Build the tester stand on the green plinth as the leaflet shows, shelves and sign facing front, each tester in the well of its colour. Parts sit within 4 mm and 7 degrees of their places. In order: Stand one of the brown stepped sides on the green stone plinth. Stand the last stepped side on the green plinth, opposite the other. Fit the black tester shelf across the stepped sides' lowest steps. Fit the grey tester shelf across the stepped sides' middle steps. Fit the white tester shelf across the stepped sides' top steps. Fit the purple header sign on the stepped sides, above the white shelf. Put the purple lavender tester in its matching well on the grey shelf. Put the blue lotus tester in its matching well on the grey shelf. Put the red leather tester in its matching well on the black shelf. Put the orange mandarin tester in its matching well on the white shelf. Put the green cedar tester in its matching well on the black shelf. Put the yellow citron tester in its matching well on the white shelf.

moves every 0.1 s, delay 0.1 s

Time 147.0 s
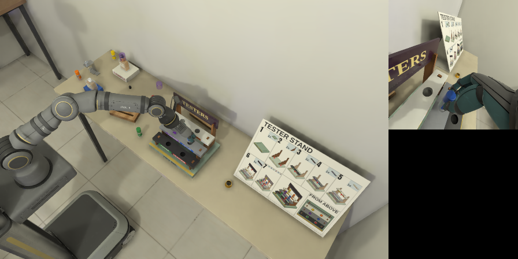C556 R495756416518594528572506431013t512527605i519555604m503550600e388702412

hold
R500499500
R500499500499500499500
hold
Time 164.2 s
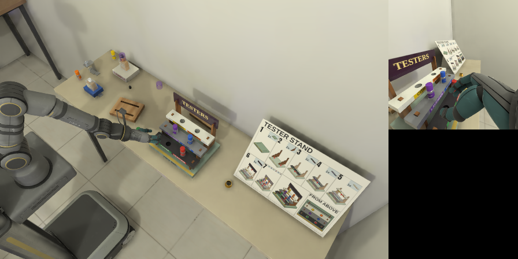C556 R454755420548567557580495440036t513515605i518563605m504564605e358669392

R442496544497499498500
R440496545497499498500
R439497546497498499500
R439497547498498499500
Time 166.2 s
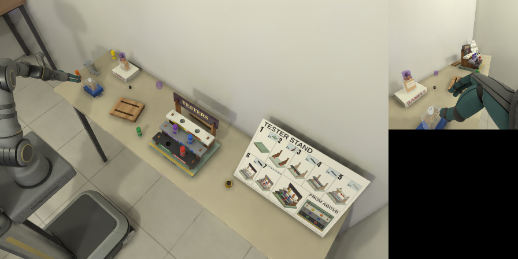C556 R351756504534571561589496454036t513515605i518563605m504564605e336683425

R463525550502495503500
R474528544502495502500
R487527534
R496523524501497501500
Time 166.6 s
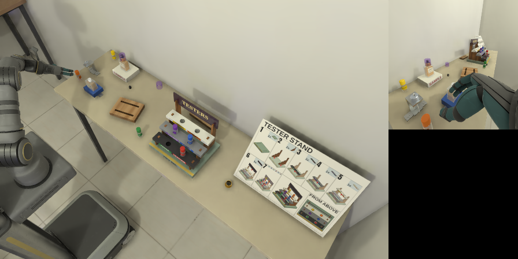C556 R340764518530571564591499458036t513515605i518563605m504564605e331697436

R501515514
hold
hold
hold
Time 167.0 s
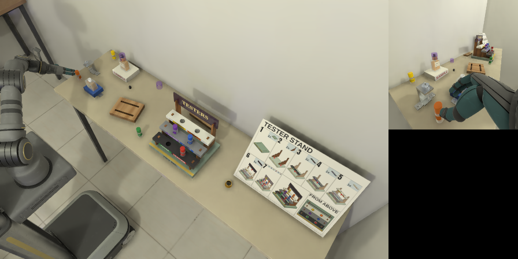C556 R339769523528571564592500460036t513515605i518563605m504564605e330701438

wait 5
R502500499
hold
R502499499
hold
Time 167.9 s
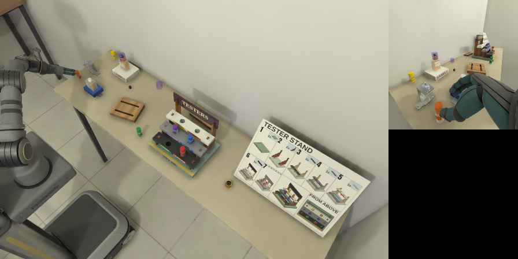C556 R340769523528571565592500460036t513515605i518563605m504564605e331701438

hold
hold
R503506503
R505513508
R508520512
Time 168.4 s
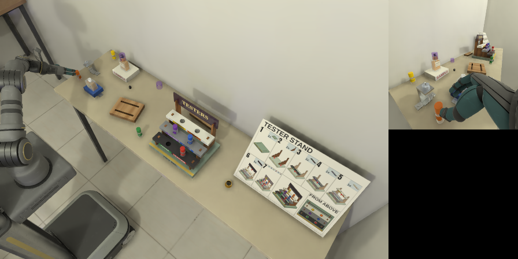C556 R340771524528571565592500460036t513515605i518563605m504564605e331703439

R509523515
R509523514
R507520513
R505513508
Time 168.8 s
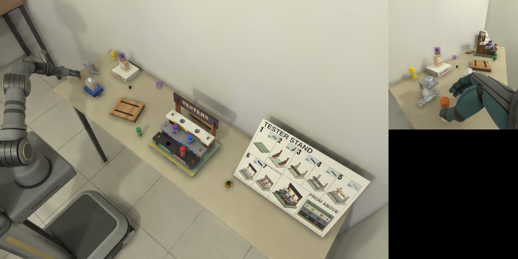C556 R343778529528571564592500460036t513515605i518563605m504564605e330711442

hold
hold
R501500500
hold
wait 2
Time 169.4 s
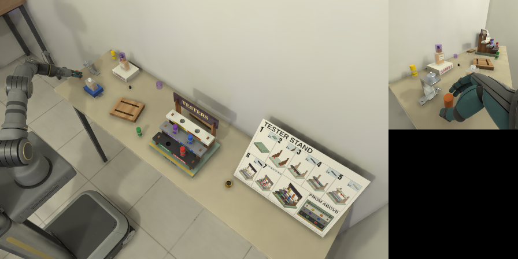C556 R343780530528571565592500460036t513515605i518563605m504564605e330714443

Rt501508500i500497501m499497501
Rt500509500i501493499m499493499
Rt500509500i501493499m499493498
Rt501509500i501493499m500493498
Rt501509499i500494499m500494498
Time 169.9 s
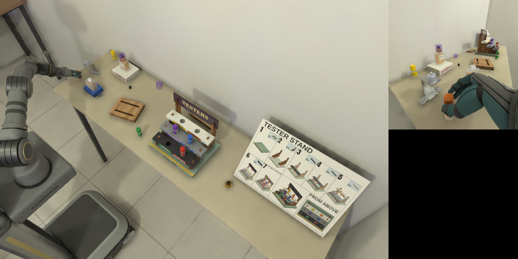C556 R343780530528571565592500460020t513524605i519556605m503557604e330714443

Rt502510499i499494499m500495499
Rt501511498i499493498m500495499
Rt500511497m501494498
Rt499511497
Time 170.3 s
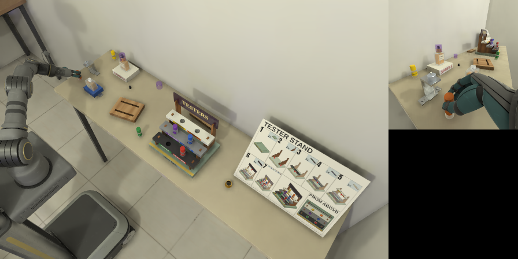C556 R343780530528571565592500460015t513527605i519555605m503554603e330713443

Rt499512497
Rt499512497
hold
hold
R501494499
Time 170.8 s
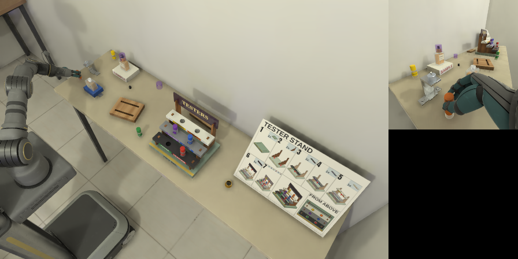C556 R343780530528571565592500460015t513527606i519555605m503554603e330713443

R501488499
R501480499
R501475499
R503467498
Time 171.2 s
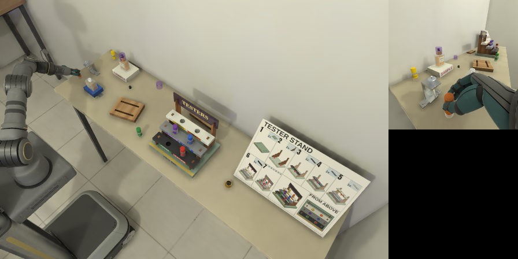C556 R343775530528571565592500460015t512527606i519555605m504554603e331710442

R507460494501500499500
R517451486
R527445477502500498500
R538445469502500498500
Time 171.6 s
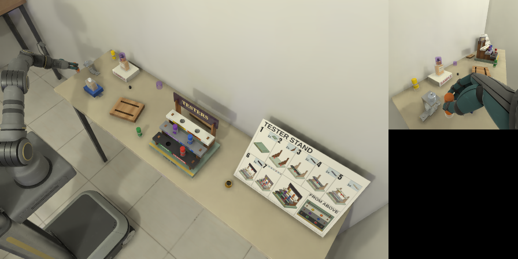C556 R348760526529570566592500460015t512527606i519555605m504554603e334698436

R546450463503500497500
R552456459503500497500
R556462457503500497500
R559467456502500497500
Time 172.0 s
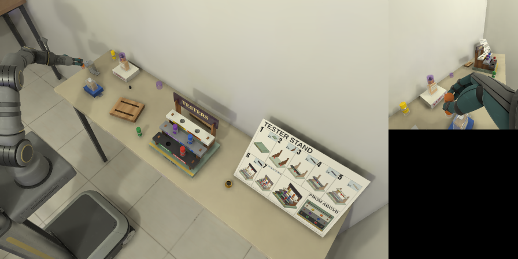C556 R364744514530566569592498461015t512527606i519554605m504554603e342680422

R560471455502500497500
R562474455502500497500
R563477454502500498500
R564480454502499498500
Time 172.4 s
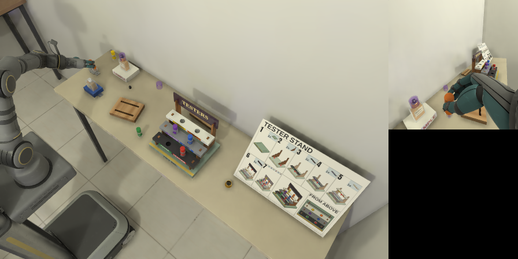C556 R387734497532563571592496461015t512527606i519554605m504554603e344670406

R564483455
R565485455501499498500
R566486455
R567488455500498499500
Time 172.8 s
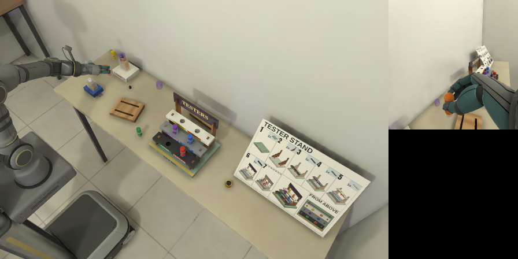C556 R409729482532561572593495463015t512527606i519554605m504554603e344666393

R567490455
R567491456499497500500
R567493456
R568494456499497500500
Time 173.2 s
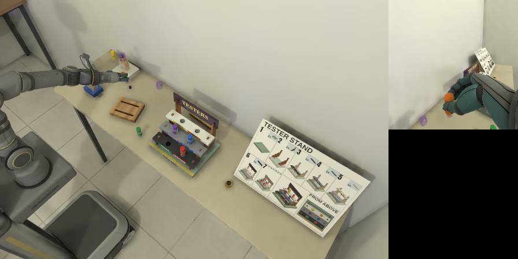C556 R429726469530562573594495465015t512527606i519554605m504554603e345666388

R567496457499497500500
R564497460498497501500
R559498463498497501500
R557499465497497501500e532509497
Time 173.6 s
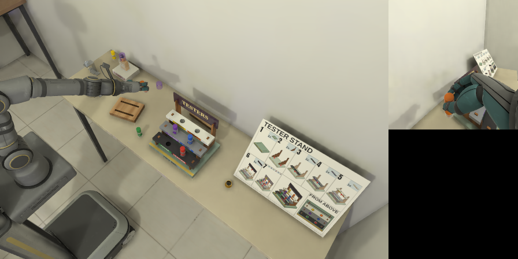C556 R453725454526564572595495470015t512527606i519554605m504554603e352667390

R556501464498496501500e539510491
R560502462498496502500e544514488
R564504460498496502500
R567507459497496503500
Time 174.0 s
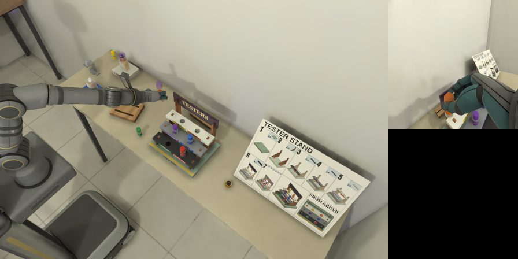C556 R470726444522566572597496474015t512527606i519554605m504554603e366671388

R567511459496495503500
R563516462496495503500
R558521465497495502500
R549528470497496502500
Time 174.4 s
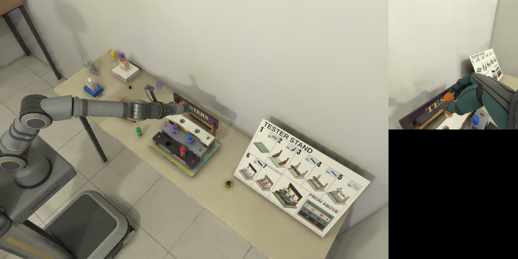C556 R492731431515570570598499480015t512527606i519554605m504554603e384683386

R540534476498496501500
R527534484498497500500
R515530491499498500500
R506519496
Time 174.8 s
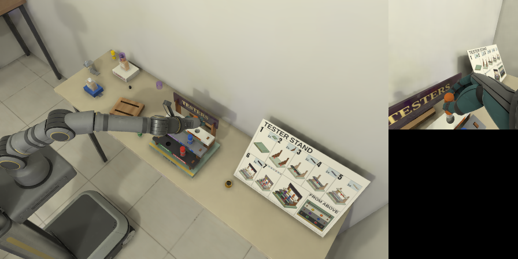C556 R503742424511572569599500484015t512527606i519554605m504554603e395697384

R502509499
hold
hold
hold
hold
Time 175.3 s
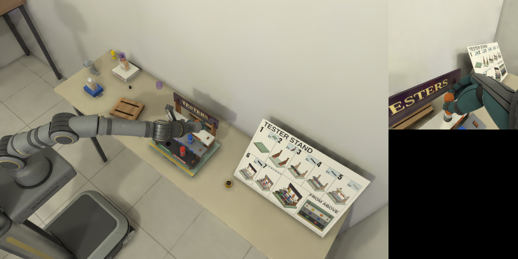C556 R503745423511572569599500484015t512527606i519554605m504554603e395698384

hold
hold
hold
R499500501
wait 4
R500501502500500501500
R501503503500500502500
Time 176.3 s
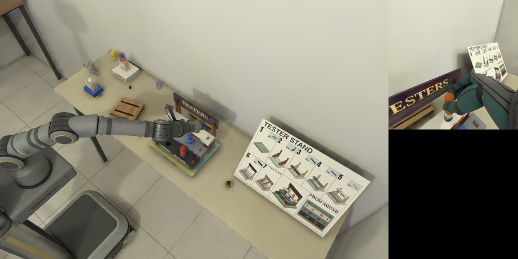C556 R503745424511572569599500484015t512527606i519554605m504554603e395698384

R502505504499500503500
R502505504498500503500
R501506504498500503500
R500506502
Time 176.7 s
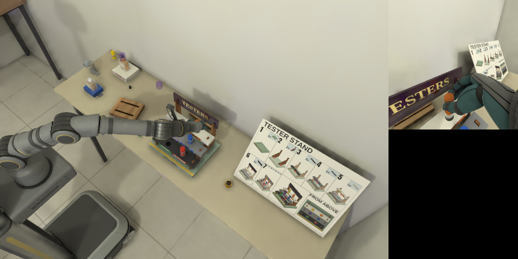C556 R503747425508573568599504484015t512527606i519554605m504554603e396701386

R500506502
R500507501
R500507501
R500507500
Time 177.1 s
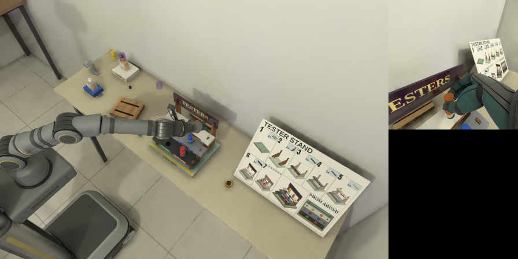C556 R503749425508573567599504484015t512527606i519554605m504554603e397702386

R500507500
R500507500
R500505500
R500503500
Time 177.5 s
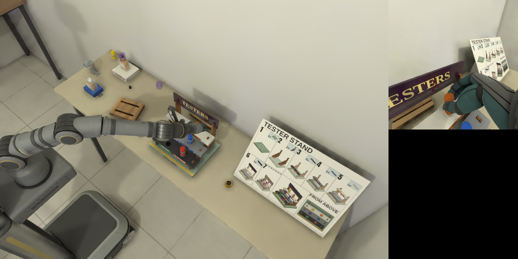C556 R504751425508573567599504484015t512527606i519554605m504554603e397703386

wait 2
Rt500509498i500496499m500496498
Rt500502500i500499500m500499500
Rt500499500i500501500m500501500
Rt500499500i500502500m500502500
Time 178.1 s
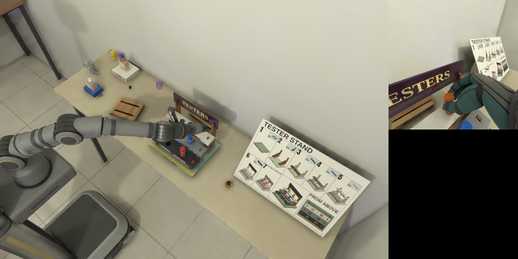C556 R503752425508573568599504484016t512526606i519555605m504554603e397703386

Rt500498500i500502500m500503500
Rt500498499i500502500m500503500
Rt500492499i500506500m500507501
Rt500490499i499508500m500508501
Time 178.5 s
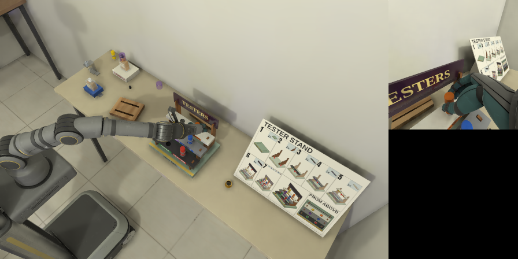C556 R503752425508573567599504484021t512524605i519557605m504557603e397703386

Rt500492499i499506500m500506501
Ri499502501m500502501
Rt500499500i499499501m500499501
hold
